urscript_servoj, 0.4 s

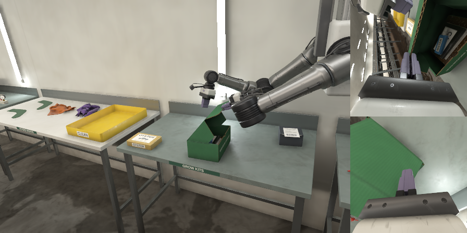R joints 45 7 -24 74 32 -97 -17, 649 -118 238, 20 23 -95, 68 -73 -4, 0. L joints 63 18 -98 112 -8 -89 5, 513 -17 270, 92 -9 -38, -37 4 -93, 2. Torso joints 489. Base. Camera 300 1194 710, 36 -86 -36, -93 -35 -9
servoj([0.7838, 0.1253, -0.4274, 1.2918, 0.5533, -1.6905, -0.3031]) # right
rq_move(255) # right
servoj([1.1066, 0.3174, -1.7144, 1.9494, -0.1320, -1.5586, 0.0914]) # left
rq_move(248) # left
set_torso([0.489])
set_base([0.000, 0.000, 0.0000])

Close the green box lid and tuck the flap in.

servoj([0.7973, 0.0085, -0.4915, 1.2317, 0.4857, -1.6483, -0.2233]) # right
servoj([1.0199, 0.2587, -1.9179, 1.7349, -0.7270, -1.6206, 0.3287]) # left
rq_move(255) # left
set_base([0.000, 0.000, 0.0002])
